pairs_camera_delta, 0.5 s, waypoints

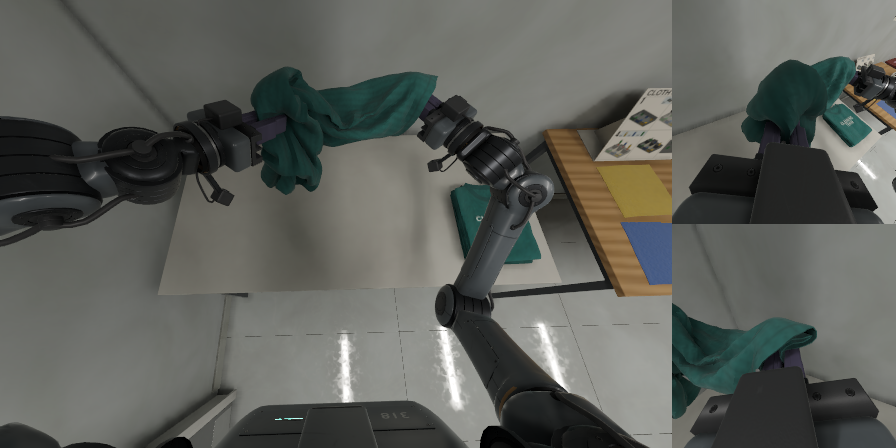R 158 -270 467, -60 -75 28, 80 -56 22, 7. L -108 -179 390, 55 -55 63, 80 56 -21, 14. Base. Camera 914, 0 -36 -93

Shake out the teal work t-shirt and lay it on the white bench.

R: position x=+25 y=-26 z=-68 rotation rx=-1.5 ry=+3.2 rz=+4.1 grip=-3 | L: position x=-5 y=+12 z=+19 rotation rx=-5.2 ry=-3.5 rz=+1.3 grip=-6
